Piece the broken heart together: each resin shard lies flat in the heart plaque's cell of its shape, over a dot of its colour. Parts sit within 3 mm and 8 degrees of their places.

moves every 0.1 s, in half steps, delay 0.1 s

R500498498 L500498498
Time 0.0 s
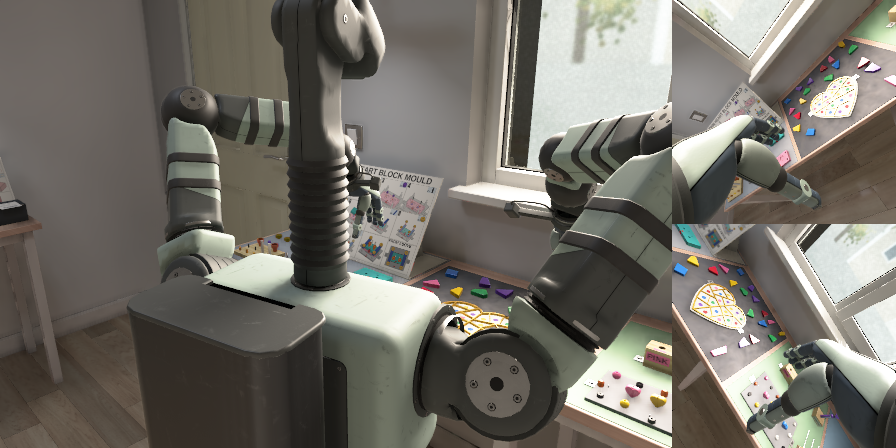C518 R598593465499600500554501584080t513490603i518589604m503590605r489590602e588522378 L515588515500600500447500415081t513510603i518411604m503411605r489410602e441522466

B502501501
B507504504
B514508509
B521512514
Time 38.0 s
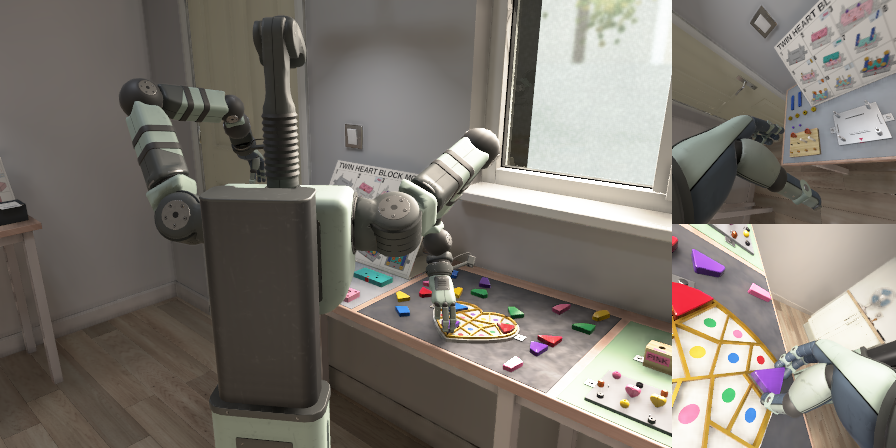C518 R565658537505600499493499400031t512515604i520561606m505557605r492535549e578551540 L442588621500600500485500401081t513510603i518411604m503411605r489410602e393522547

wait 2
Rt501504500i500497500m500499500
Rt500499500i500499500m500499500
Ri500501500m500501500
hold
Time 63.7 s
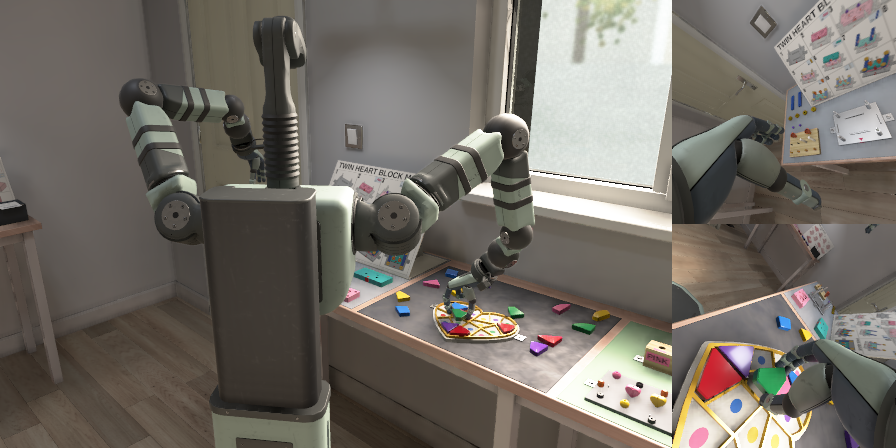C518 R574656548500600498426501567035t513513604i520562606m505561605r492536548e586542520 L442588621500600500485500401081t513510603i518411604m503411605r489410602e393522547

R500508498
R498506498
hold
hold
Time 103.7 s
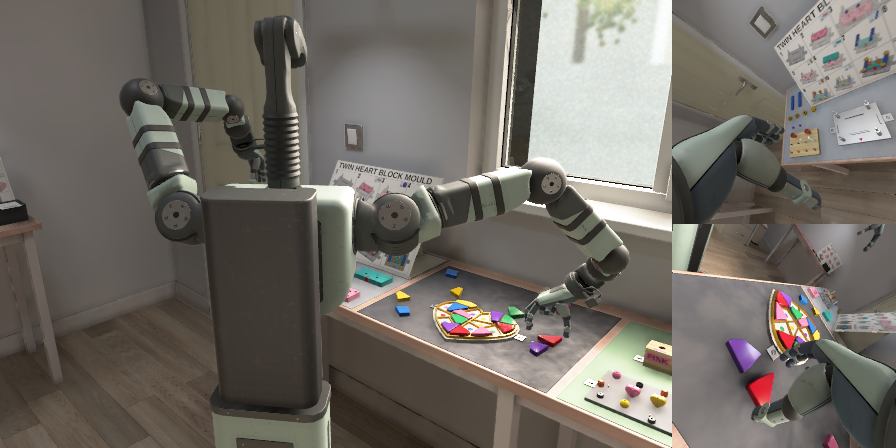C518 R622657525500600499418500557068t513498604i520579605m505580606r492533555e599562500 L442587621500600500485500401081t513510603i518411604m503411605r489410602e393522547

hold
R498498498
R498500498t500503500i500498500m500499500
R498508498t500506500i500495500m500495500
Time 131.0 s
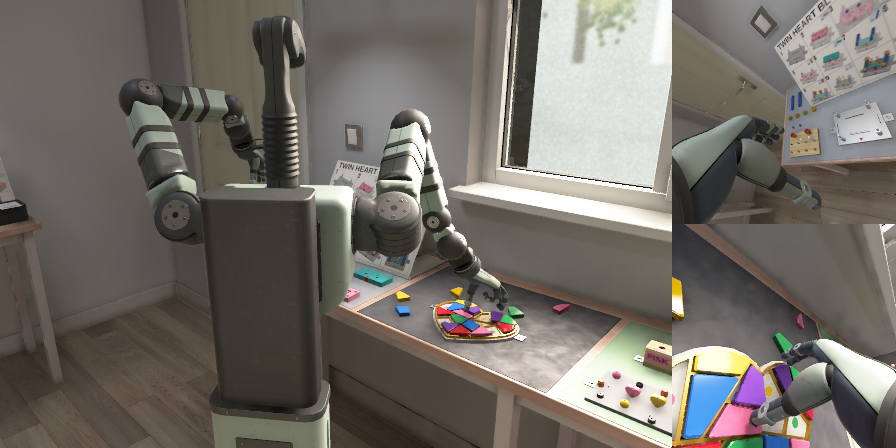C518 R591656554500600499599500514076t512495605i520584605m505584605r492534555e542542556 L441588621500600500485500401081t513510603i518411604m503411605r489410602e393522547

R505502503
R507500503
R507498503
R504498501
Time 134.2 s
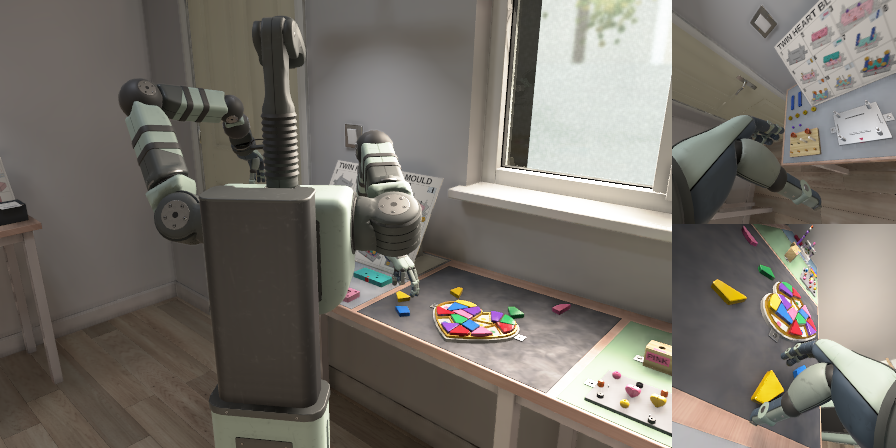C518 R544657587500600499551499414074t512496605i520583605m505583605r492534555e522555563 L441588621500600500485500401081t513510603i518411604m503411605r489410602e393522546

R502500498500500500500
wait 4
R502498498
hold
R502498498
hold
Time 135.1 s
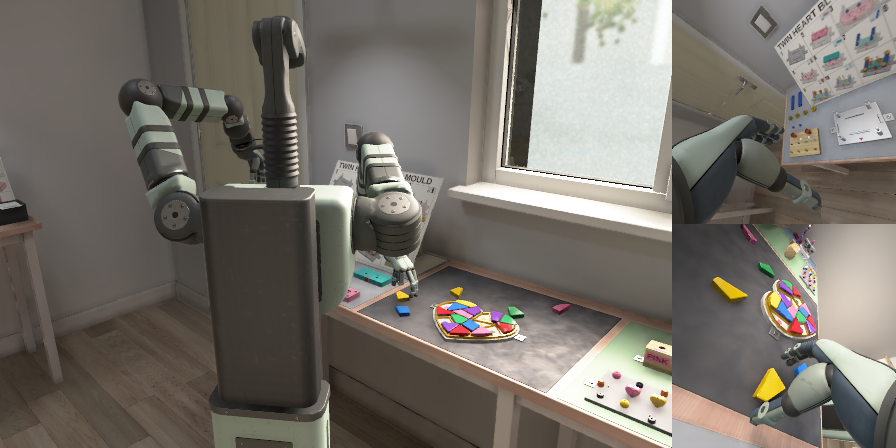C518 R544657587500600499551499414074t512496605i520583605m505583605r492534555e522555563 L441588621500600500485500401081t513510603i518411604m503411605r489410602e393522546

hold
R502510498t500502500i500497500m500496500
R502520498t500506500i500493500m500493500
R502524498t500509500i500490500m500490500
R502518498t500510500i500490500m500489500
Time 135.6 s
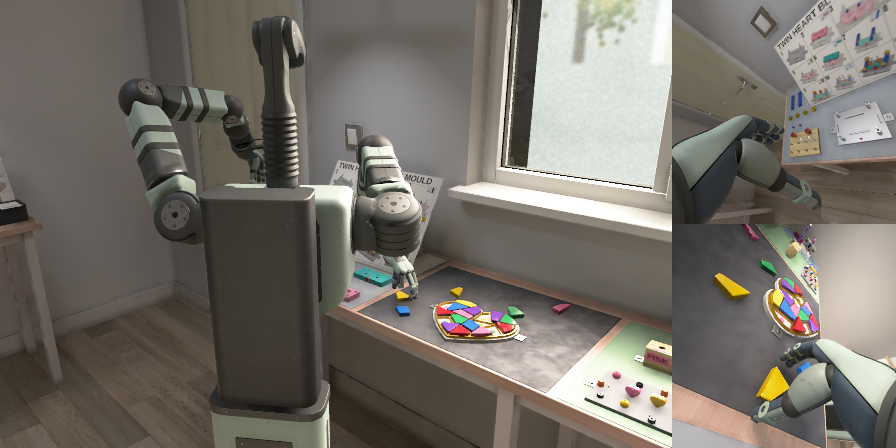C518 R544661587500600499551499414062t513501605i520577605m505577605r492534555e523558564 L441588621500600500485500401081t513510603i518411604m503411605r489410602e393522546

R500510498t500509500i500489500m500488500
Rt500510500i500489500m500488500
Rt500509500i500489500m500490500
R502498498t500505500i500498500m500495500
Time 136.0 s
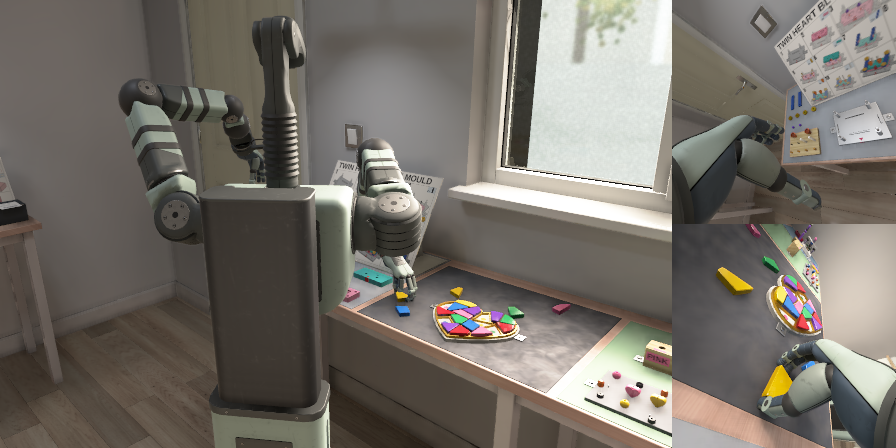C518 R544662587500600499551499414042t513510605i520566606m505564605r492534555e523559564 L441588621500600500485500401081t513510603i518411604m503411605r489410602e393522546

Rt500500499m500500499
R502496498t501505499i500498499m500499499r500500499
R502482498t500506499i500496499m500498499r500500497
R503466495500502502500t500508499i500495499m500496499
R512458488500508502500
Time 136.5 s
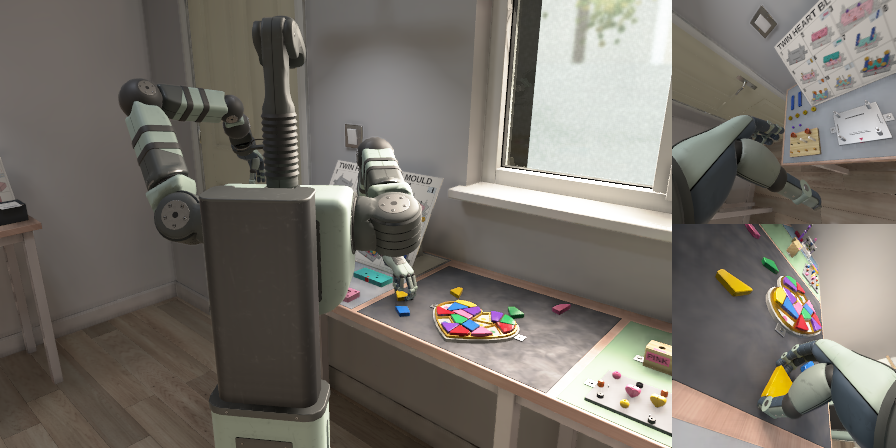C518 R544660587500600499551499414041t513510604i520565605m505563605r492534553e523556563 L441588621500600500485500401081t513510603i518411604m503411605r489410602e393522546

R527458477500514500500i499495500m500496500r500500498
R546460462500522500500r500500498
R565466449500530500500r500500498
R577480439500536500500e572472480
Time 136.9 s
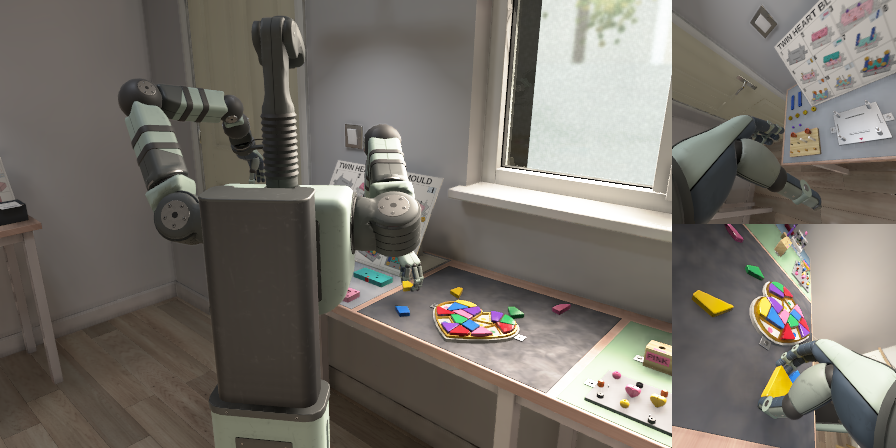C518 R551651582500600500539500408041t512510604i520565606m505563605r492534551e533547560 L441588621500600500485500401081t513510603i518411604m503411605r489410602e393522546

R584492433500540500500t501508500r500501498e578484479
R586498431500542500500
R588500431500542500500
R588504431500542500500
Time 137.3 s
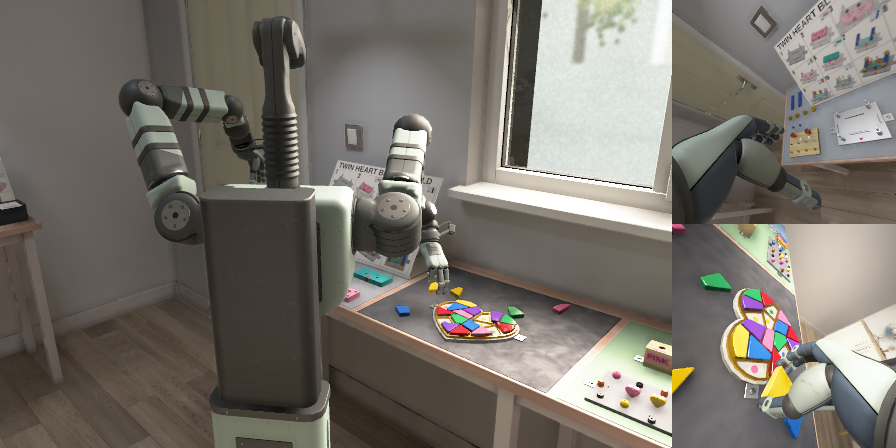C518 R567649570500600500514500401041t513510604i520564606m505562605r492534549e546544556 L441588621500600500485500401081t513510603i518411604m503411605r489410602e393522546

R584508433500542500500r500501499
R575514441500538498500
R565518449500530498500
R546520462500522500500
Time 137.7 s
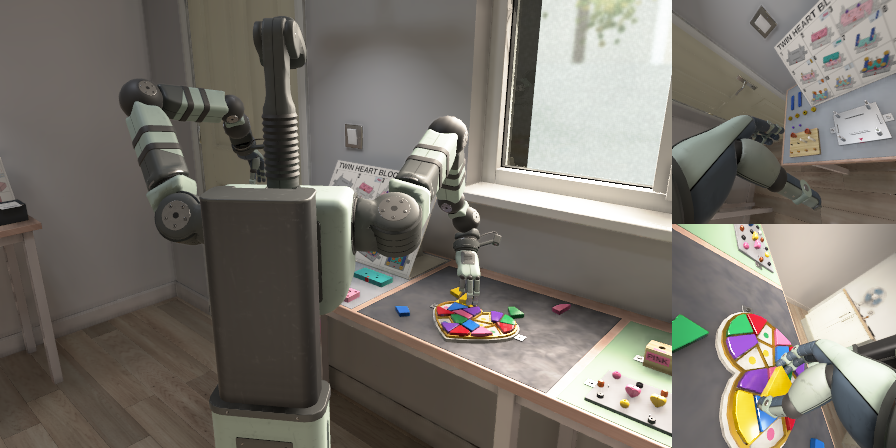C518 R587652555501600499481500402041t513510605i520564606m505562605r492535548e567547547 L442587621500600500485500401081t513510603i518411604m503411605r489410602e393522546

R530518475500514500500
R514510488500508500500
hold
hold
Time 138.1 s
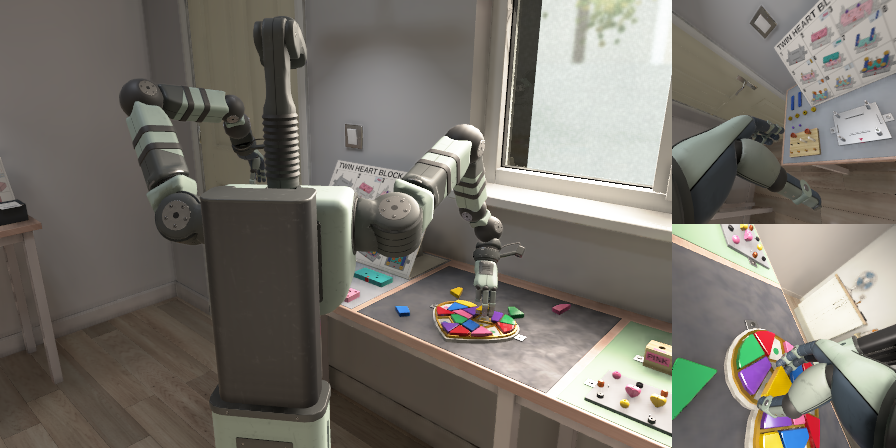C518 R593655550500600499472499404041t513510605i520564606m505562605r492535548e571550545 L442588621500600500485500401081t513510603i518411604m503411605r489410602e393522546

hold
hold
R498498498
R496498499
hold
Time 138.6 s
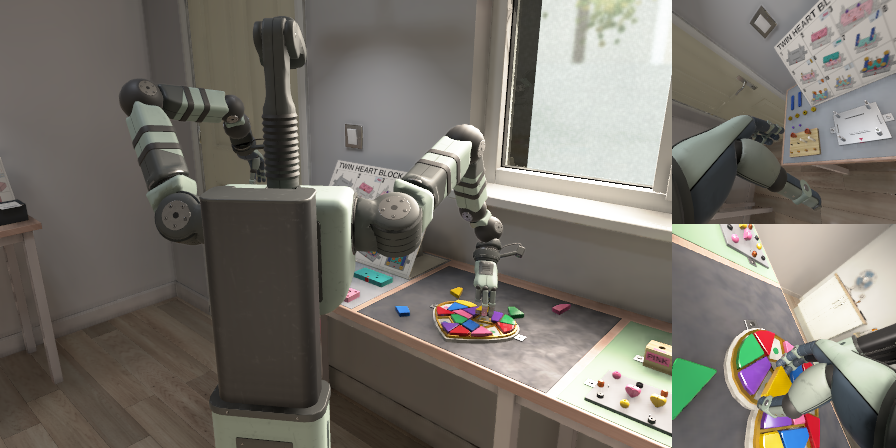C518 R593655551500600499472499404041t513510605i520564606m505562605r492535548e571550545 L442588621500600500485500401081t513510603i518411604m503411605r489410602e393522546

hold
hold
R500502498500498502500
R499508496501498504500
R499510496
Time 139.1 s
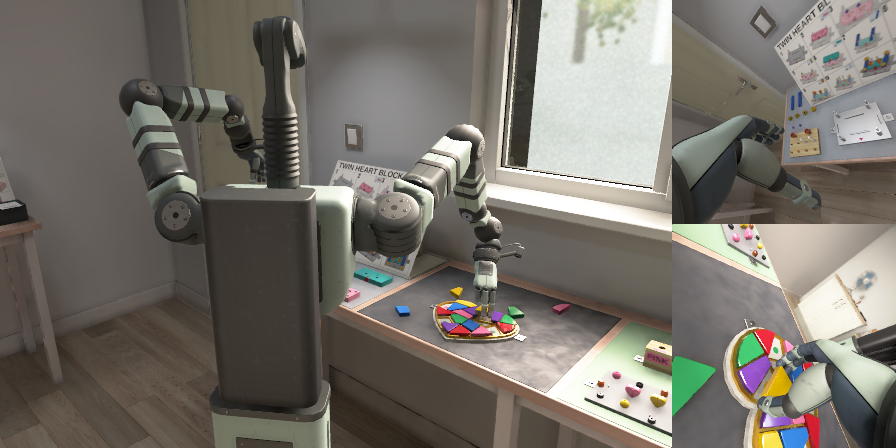C518 R592656550499600499473499404041t513510605i520564606m505562605r492535548e571550546 L442588621500600500485500401081t513510603i518411604m503411605r489410602e393522546

R500510498
R500508498
R498506498
R498504498t499508499
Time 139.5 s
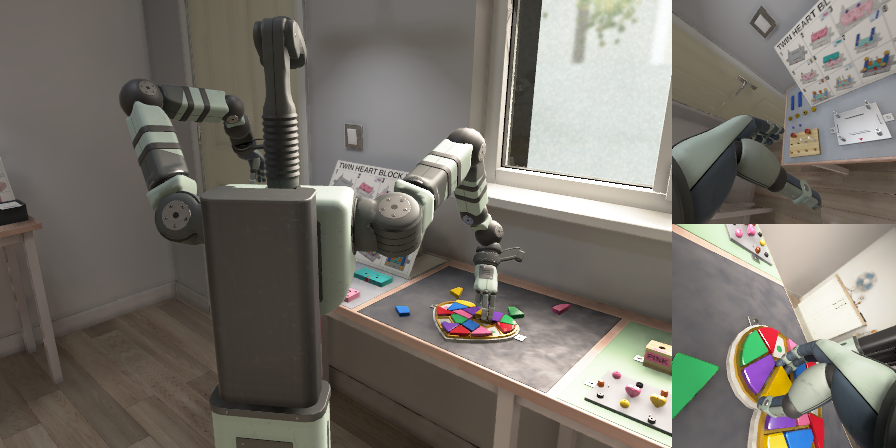C518 R592658550498600499473499404041t513510605i520564606m505562605r492535548e572552546 L442588621500600500485500401081t513510603i518411604m503411605r489410602e393522546

hold
hold
hold
hold
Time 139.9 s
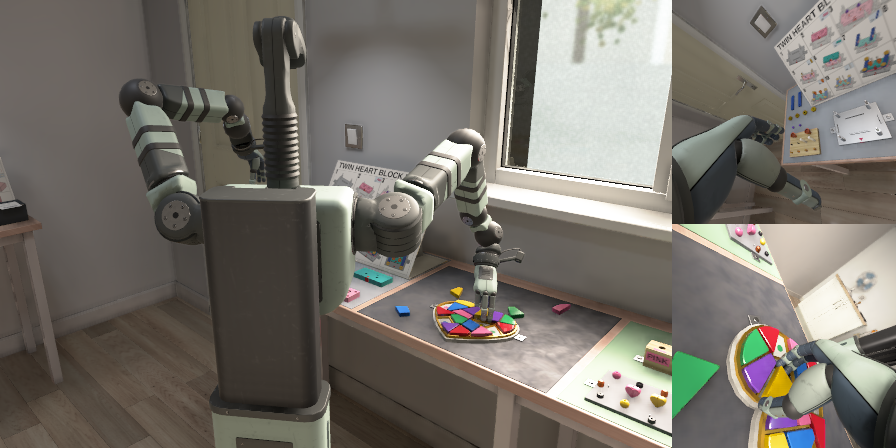C518 R592658550498600499473499404041t512510604i520564606m505563606r492535548e572552546 L442588621500600500485500401081t513510603i518411604m503411605r489410602e393522546

Rt500504500i500498500m500498499
Rt501500500i501500500m500499500
Rt500499500i500501500m500501500
hold
Rt500499500i499502500m500502500
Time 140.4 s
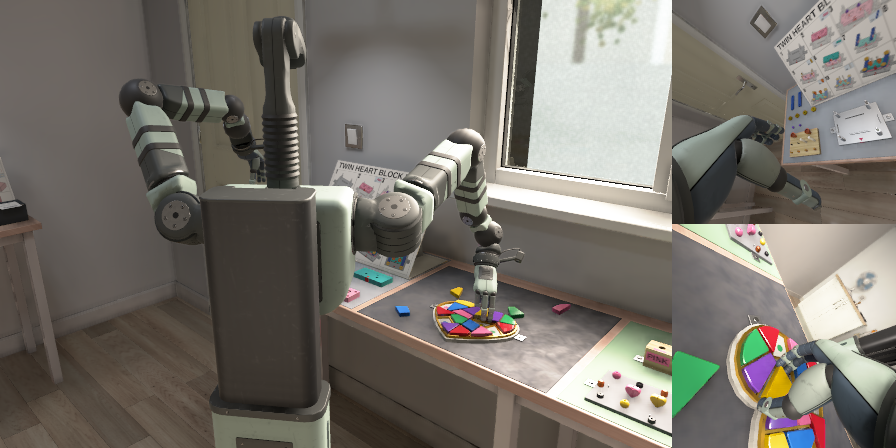C518 R592658550498600499473499404043t512508604i520565606m505563606r492535548e572552546 L442588621500600500485500401081t513510603i518411604m503411605r489410602e393522546

Rm500502500
Rt500495500i500505500m500506500
Rt500497500i500505500m500509500r500499504
Rt500499500m500506500r500498505
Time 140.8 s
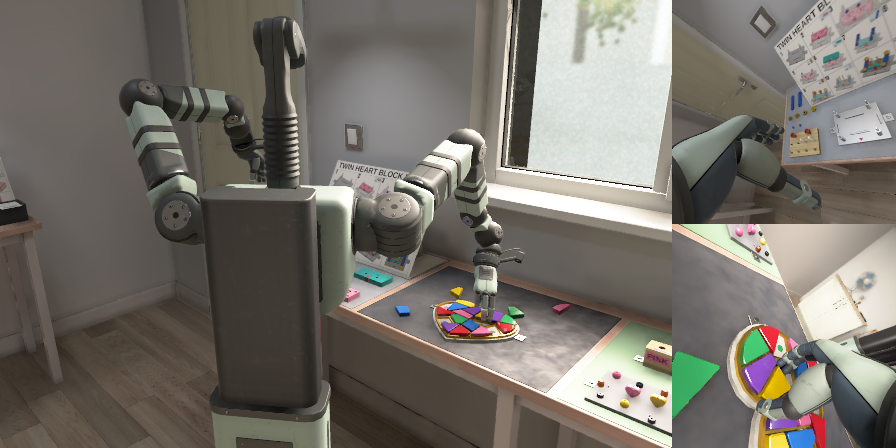C518 R592658550498600499473499404051t512505604i519569606m505569606r492535548e572552546 L442588621500600500485500401081t513510603i518411604m503411605r489410602e393522546

Rt501502500r500498505
R500490498r500499504
R500474498r500500503
R498470498t500501500i501500500
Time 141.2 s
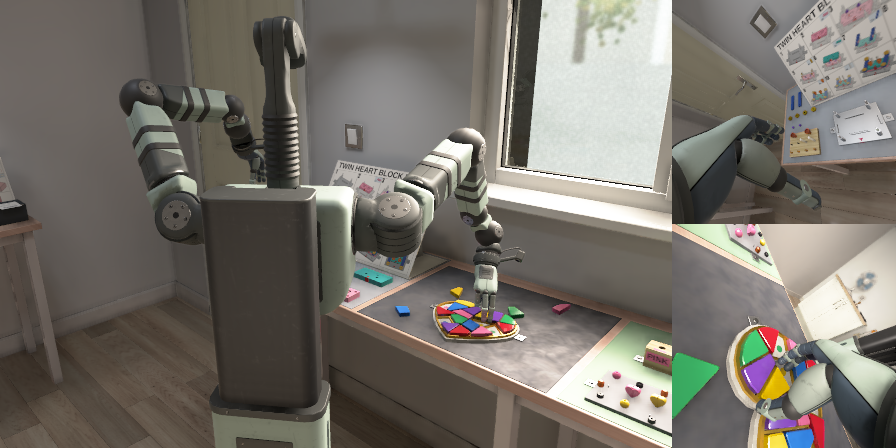C518 R593656550498600499473499404052t513507604i519571606m505571606r492533554e571550545 L442588621500600500485500401081t513510603i518411604m503411605r489410602e393522546

R498482498
hold
hold
hold
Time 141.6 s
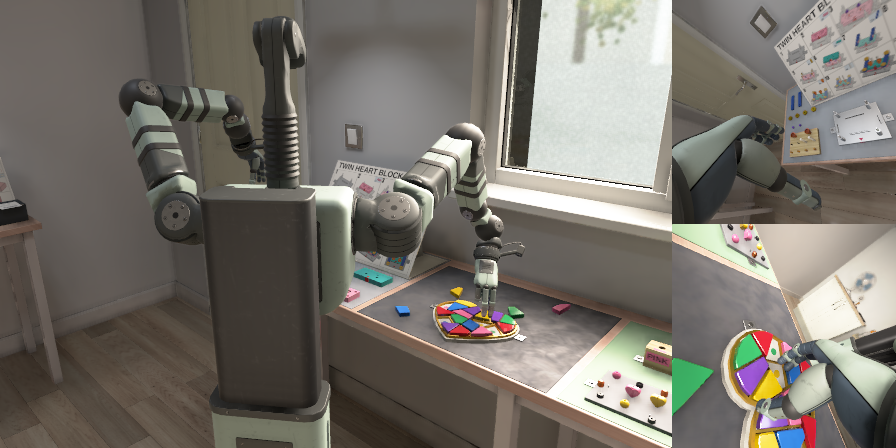C518 R592654550498600499473499404051t513507604i520571606m505571606r492534555e571549545 L442588621500600500485500401081t513510603i518411604m503411605r489410602e393522546

hold
R512482502500492500500
R529468505500484500500
R549476512502476498500
